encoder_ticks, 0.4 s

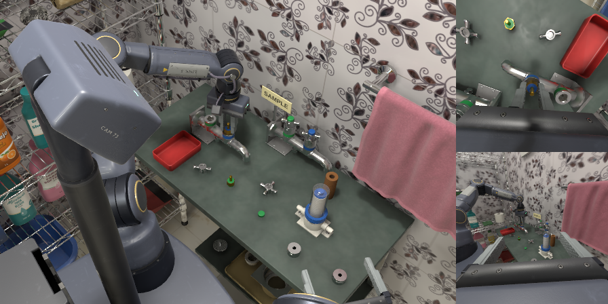R joints 49 4 -2 134 60 88 26, 309 -209 294, 45 89 -7, 89 -44 6, 110. L joints 54 47 58 91 117 -72 -131, 485 364 102, 0 0 -100, -47 88 0, 22. Torso joints 499. Base. Camera -113 -440 1123, 39 53 -75, 80 -60 0
2604,2089,2029,3567,2727,3048,2348,110,2666,2579,2709,3082,3383,1226,553,22,499,0,0,2048

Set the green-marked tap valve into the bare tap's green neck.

2604,2090,2029,3567,2727,3048,2348,110,2666,2579,2710,3083,3383,1226,549,40,499,0,0,2048
